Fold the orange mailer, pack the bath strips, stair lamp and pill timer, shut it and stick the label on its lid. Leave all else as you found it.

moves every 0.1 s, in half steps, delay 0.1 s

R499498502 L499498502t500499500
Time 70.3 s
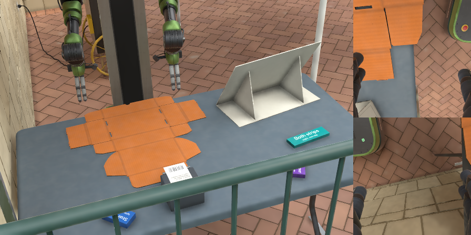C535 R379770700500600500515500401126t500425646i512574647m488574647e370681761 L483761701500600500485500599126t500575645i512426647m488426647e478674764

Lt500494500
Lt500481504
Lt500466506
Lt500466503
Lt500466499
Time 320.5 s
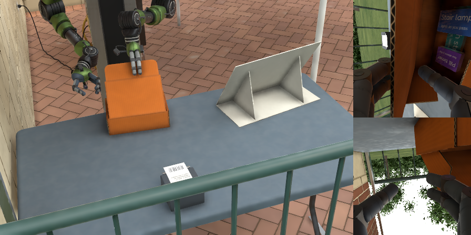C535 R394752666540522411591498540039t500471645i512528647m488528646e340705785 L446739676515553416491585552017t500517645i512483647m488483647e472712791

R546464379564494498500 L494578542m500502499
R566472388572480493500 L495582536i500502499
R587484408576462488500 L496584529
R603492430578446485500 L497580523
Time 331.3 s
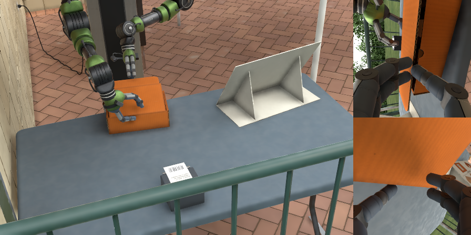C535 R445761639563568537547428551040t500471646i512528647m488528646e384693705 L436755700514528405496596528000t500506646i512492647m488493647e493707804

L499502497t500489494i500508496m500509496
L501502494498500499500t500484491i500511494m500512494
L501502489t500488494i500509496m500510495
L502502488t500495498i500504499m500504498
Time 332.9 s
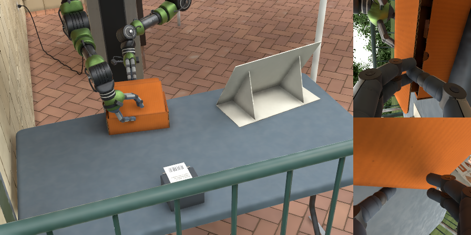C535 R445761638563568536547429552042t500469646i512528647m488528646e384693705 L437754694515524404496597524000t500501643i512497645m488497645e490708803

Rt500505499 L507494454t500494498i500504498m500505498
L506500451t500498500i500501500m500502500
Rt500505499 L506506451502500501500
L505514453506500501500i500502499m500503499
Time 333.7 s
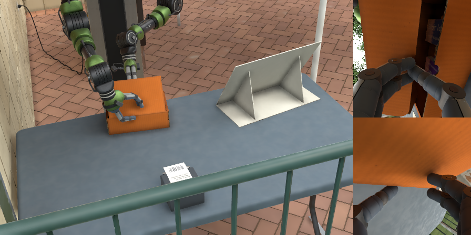C535 R445761638563568537547428551040t500472645i512529647m488528646e384693705 L439757679514531406496595531000t500503645i512495646m488496646e479710798

L504502463520500504500t500496498i500503499m500503499
L503498470519500503500t500499499i500502499m500502499
L501496480t500498499i500503499m500503499
Ri500498500 Lt500496498m500504498
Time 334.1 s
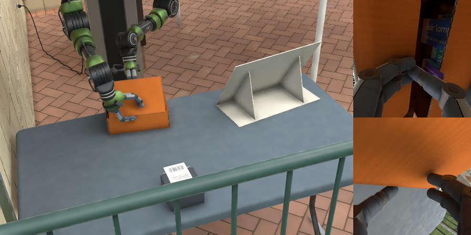C535 R445761638563568537547428552040t500472645i512529647m488528646e384693705 L440758673514542410494591541000t500503644i512496646m488496646e474712793

Rt500502500 Lt500494497i500504498m500505498
Li500505498
Lt500495498i500503499m500504498
Lt500499500i500500501m500501500
Rt500501500 Lt500501500i500499500m500499500
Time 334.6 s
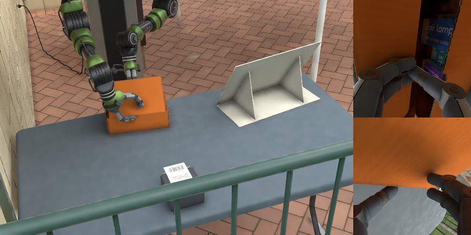C535 R445761638563568537547428552040t500472645i512529647m488528646e384693705 L440758673514543411493590543000t500502644i512496645m488497646e473712791

Ri500497500 Li500499500
hold
hold
L498498517503500499500
L494498533504500500500
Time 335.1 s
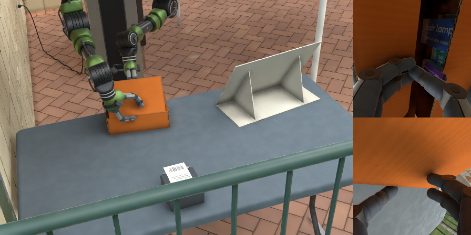C535 R445761638563568537547428552040t500471646i512528647m488528646e384693705 L440758673514543411493590543000t500504644i512496645m488496646e473712791

L494492542508500502500
L494484537510500503500
Rt500501500 L497474523512500502500
L499466506515500501500
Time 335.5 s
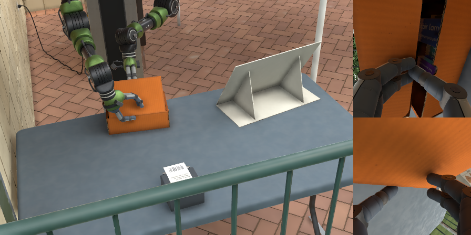C535 R445761638563568537547428552040t500471646i512528647m488528646e384693705 L439756679513548413493588547000t500504644i512496645m488496646e475711794

L499472497
hold
L500494500502500501500
Rt500500499i500497499
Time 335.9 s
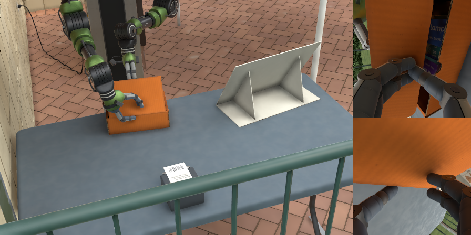C535 R445761638563568537547428551040t500472646i512528647m488528646e384693705 L439753679513553416492585552000t500504644i512496645m488496646e474712793

hold
hold
R499502506492502498500 L500514500502500501500
R498504508484502496500i500497500 L500528500504500500500
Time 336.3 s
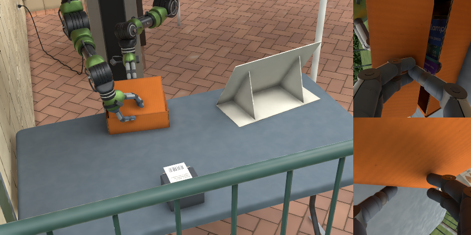C535 R445761639563568537547428552040t500471645i512528646m488528646e384693705 L439753679513553416492585552000t500504644i512496645m488496646e474712793

R497506510480500494500t500500501 L499534502506500501500
R497506510480500494500 L498530504506500501500
R497506510482500495500 L499524506506500501500
R498508508484500496500 L499518506m500499500
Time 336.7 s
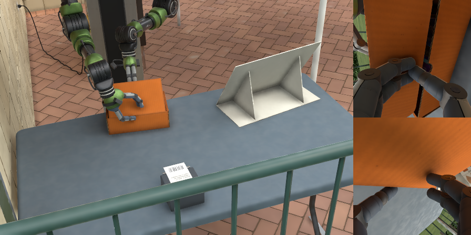C535 R445761639566569529545433559040t500471646i512528647m488528646e382698711 L439758679513556418491583555000t500504644i512496645m488496646e474712792

R498508508486500497500 L499512506
R498508508486498497500 L498506508t500500499
R499508511486498497500 L497502510
R499510511484498496500 L498498517t500501500
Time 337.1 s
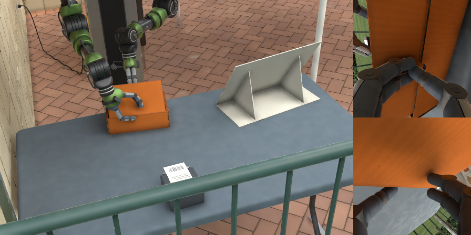C535 R445762639568570523544437564041t500471646i512529647m488528646e380701716 L439760680512557419491582556000t500504644i512495646m488495646e474712792

R499510511481502497500 L499490536
R499510511481506497500i500495500 L501480557
R500512509481510497500i500495499 L502472573
R501514507483512498500 L503472576
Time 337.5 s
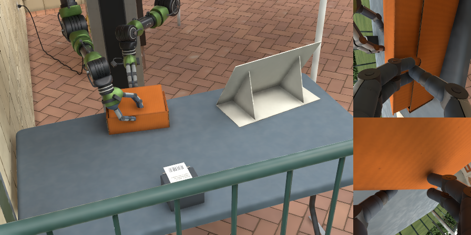C535 R445763640569570515543442569041t500471646i512529647m488528646e378704721 L439758687512557419491582556000t500504644i512495646m488495646e476711795

R502516508485512499500 L503480554
R502518505488510501500i500495500 L503488529t500499500
R502514505491508500500
R501506503 Lm500501500
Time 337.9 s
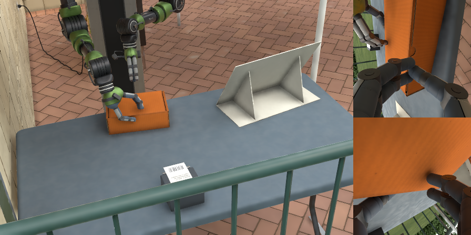C535 R445764641571570506547447571040t500471646i512528646m488528646e376706727 L439755695512557419491582556000t500504644i512495646m488495646e482709802

R502474496
R505446491t500500499 Lm500501500
R504442488i500498500
Ri500502500
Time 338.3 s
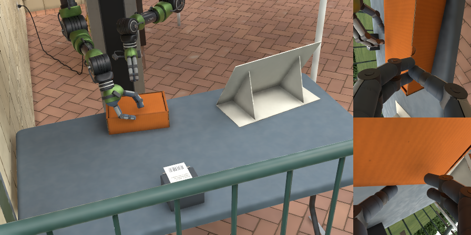C535 R445760639571570503548448571038t500471645i512524646m488528646e376706728 L439755695512557419491582556000t500504644i512495646m488495646e482709802

Ri500503500
Ri500503500
Li500501500
hold
hold
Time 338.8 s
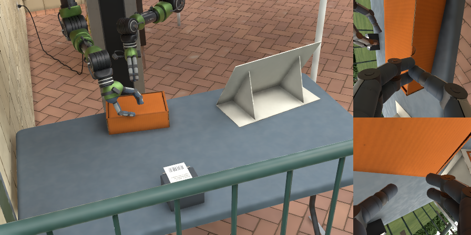C535 R445757639571570503548448571040t500471645i512528647m488528646e376706727 L439755695512557419491582556000t500504644i512495646m488495646e482709802

Rt500500501
L497500501
hold
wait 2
R494490490t500505500i500496500m500497500 L535494480509498491500
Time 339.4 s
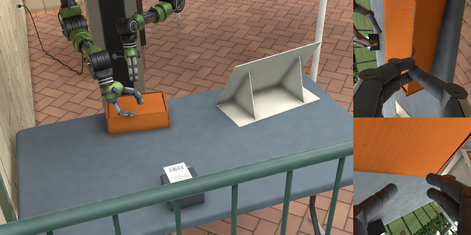C535 R445757639571570503548448571040t500471646i512528647m488528646e376706727 L439755695512557419491582556000t500504644i512495646m488495646e482709802

R487482482t500513500i500488500m500489500 L573488457515494485500t500505501i500496500m500496500
R487482482t500513500i500488500m500489500 L603486439513490480500t500514502i500488501m500488501
Rt500508500i500488500m500489500 L613488433509486480500t500519502i500484501m500483501
Rt500506500i500495500m500495500 L615492432501482480500t500515501i500486501m500486501
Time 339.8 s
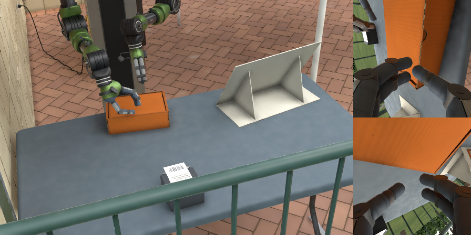C535 R444755636571570503548448571019t500483646i512517647m488519646e376706725 L451754688520561423496579561006t500512645i512489646m488489646e477710799

Ri500496500m500496500 L617496433495480484500i500492500
R499498502t500504499i500498500m500499500 L616500435490478485500
Rt500508496i500493497m500494498 L616504435486476488500
Rt500500499i500499500m500498500 L616508435482476491500
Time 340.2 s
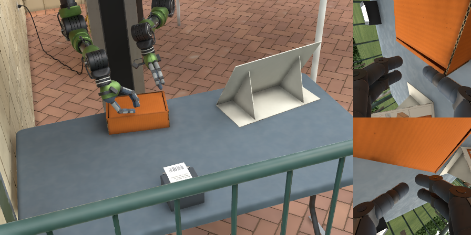C535 R444754636571570503548448571009t500488645i512512647m488514646e376706725 L471753676533556425496581559028t500524646i512478647m488478647e471712793

Rt500498501 L616512435479476493500t500499500
L618514436478478495500
L616516435477478497500
Ri500501500 L615518437478478499500
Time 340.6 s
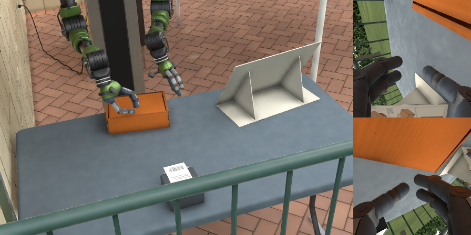C535 R444754636571570503548448571008t500487645i512511647m488512646e376705725 L491755665545547424492587549028t500523646i512478647m488478647e469712786

L615518437479480500500
L616518435479482500500
L616518435481484501500
L618516436482484504500
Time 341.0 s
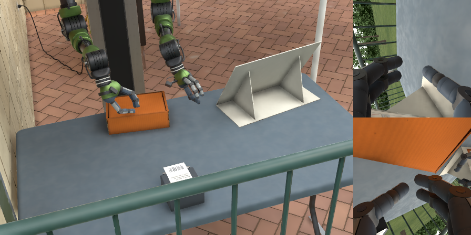C535 R444754636571570503548448571008t500487646i512512647m488512646e376706725 L511758654554538425487592537028t500523646i512478647m488478647e470712776

L618514436482486504500
R499498502 L618510436484488505500
L611508441488490505500
L579504458
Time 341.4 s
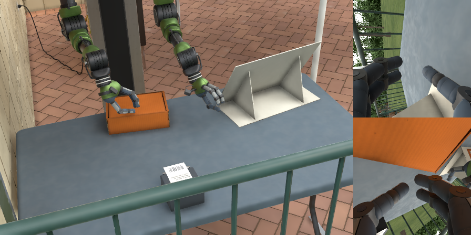C535 R444754636571570503548448571008t500487646i512512647m488512646e376706725 L531761642559532426482595526028t500523646i512478647m488478647e475710762

L541500479
hold
L502496501498500499500
hold
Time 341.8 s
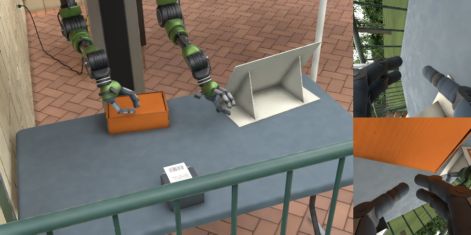C535 R444754636571571503548448571008t500487646i512512647m488512646e376706725 L539762638560531426480595524028t500523646i512478647m488478647e479707754

hold
hold
B503500496
B508498484
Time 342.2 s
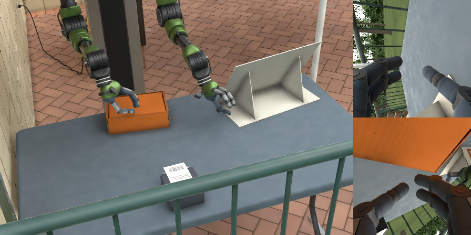C535 R444754636571570503548448571008t500487646i512512647m488512646e376706725 L539761638560531426481595524028t500523646i512478647m488478647e479707755

B516495467
B523493452
B529491441
B532489436
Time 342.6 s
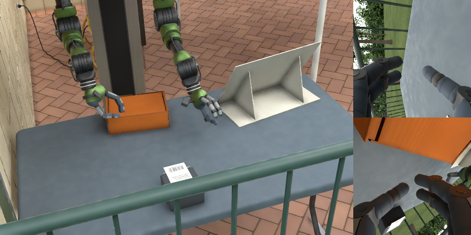C535 R426754625571571495556448565008t500487646i512512647m488512646e370705722 L520761617551530420484595526028t500523646i512478647m488478647e476707742

B532489436
B528491441
B523493450
B516495464
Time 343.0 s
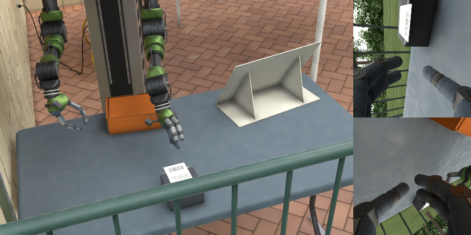C535 R392755610569570482567448553008t500487646i512512647m488512646e356706717 L484762585535531412489595529028t500523646i512478647m488478647e463707716

B508497481
hold
hold
hold
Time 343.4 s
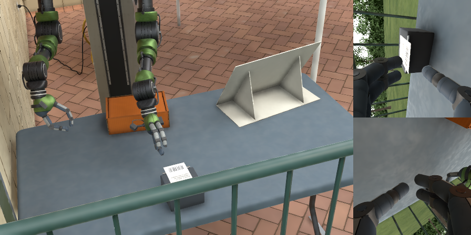C535 R383754609568570478570448550008t500487646i512512647m488512646e351706717 L473761579531531410490595529028t500523646i512478647m488478647e458708708

hold
hold
hold
hold
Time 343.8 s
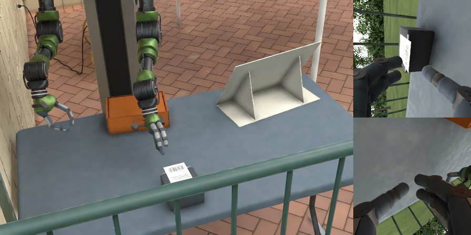C535 R384754609568570479570448550008t500487646i512512647m488512646e351706716 L474762578531531410490595529028t500523646i512478647m488478647e458707708

hold
L504498501
R500498502 L523508481
L541516463
